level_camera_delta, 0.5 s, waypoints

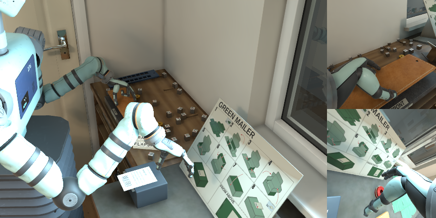R 30 757 825, 2 100 -10, 95 -5 -29, 81, tips 13 -10 103, 18 89 104, 3 90 105. L -169 853 1364, 18 85 -49, -93 0 -36, 47, tips 16 -1 104, 11 -84 104, 5 -38 53. Base. Camera 933, 0 55 84, 100 0 0

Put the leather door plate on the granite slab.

R500500499500500500500t500500500i500500500m500500500 L500507500501501500485t496469493i505545494m500500500 B500500500
